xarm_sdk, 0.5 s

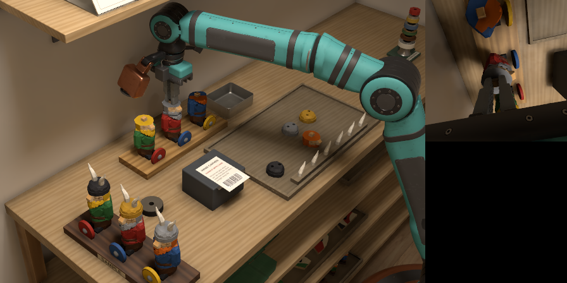R 805 334 147, 0 0 -100, -99 -12 0, 11. Base. Camera -241 1190 1043, 57 -55 -61, -68 -73 3
arm.set_servo_cartesian([805.0, 333.6, 147.1, -179.9, -0.2, -83.4])
arm.set_gripper_position(83)
base.move(0.0, 0.0, 0.0)

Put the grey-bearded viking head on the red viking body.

arm.set_servo_cartesian([805.6, 333.8, 140.8, -179.8, 0.2, -83.9])
arm.set_gripper_position(206)
base.move(-0.1, -0.2, 0.0)
